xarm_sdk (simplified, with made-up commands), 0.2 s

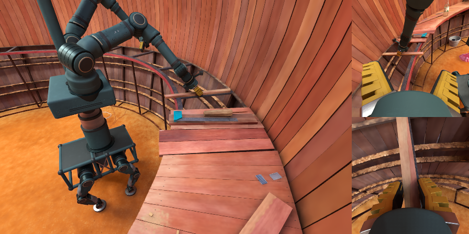R 688 -285 7, 60 -20 -77, -32 -95 0, 28. L 528 101 238, 6 -94 -32, -91 9 -41, 87. Camera 58 -1041 479, 42 70 -57, 86 -51 0
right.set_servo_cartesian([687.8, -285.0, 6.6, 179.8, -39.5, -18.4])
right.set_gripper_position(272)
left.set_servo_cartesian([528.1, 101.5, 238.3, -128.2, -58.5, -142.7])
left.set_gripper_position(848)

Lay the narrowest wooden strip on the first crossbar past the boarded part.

right.set_servo_cartesian([688.1, -285.5, 5.3, 179.9, -39.6, -18.4])
right.set_gripper_position(534)
left.set_servo_cartesian([528.0, 101.7, 238.3, -128.2, -58.5, -142.7])
